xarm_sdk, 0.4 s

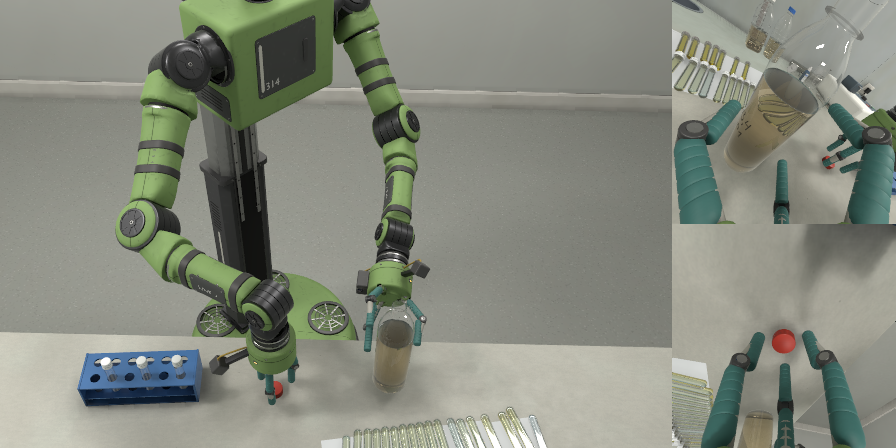R 502 -373 929, 0 0 -100, -98 -18 0, 51. L 610 -204 1005, 61 -77 -17, -30 -42 86, 102. Camera 1019 -745 1962, -50 50 -70, 70 72 2
right.set_servo_cartesian([502.4, -373.2, 928.5, 179.9, -0.1, -79.7])
right.set_gripper_position(421)
left.set_servo_cartesian([610.5, -204.0, 1005.4, 101.2, -29.2, 32.8])
left.set_gripper_position(850)

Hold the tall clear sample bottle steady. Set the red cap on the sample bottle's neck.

right.set_servo_cartesian([502.6, -372.8, 914.0, 180.0, -0.1, -79.7])
left.set_servo_cartesian([631.6, -224.3, 1000.7, 101.8, -29.3, 32.6])
